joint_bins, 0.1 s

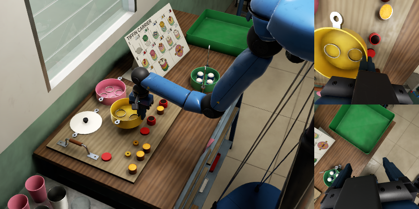R joints 20 18 115 0 -108 0, 548 -386 1149, 40 -15 -91, -34 -94 0, 94. L joints 23 15 85 0 -101 -86, 495 392 953, -1 0 -100, -89 -45 1, 4. Torso joints 832. Base. Camera -475 1077 2122, 57 -46 -68, -62 -78 0

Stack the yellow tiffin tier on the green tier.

128 128 128 128 128 128 255 117 127 134 128 124 140 0 128 128 128 128
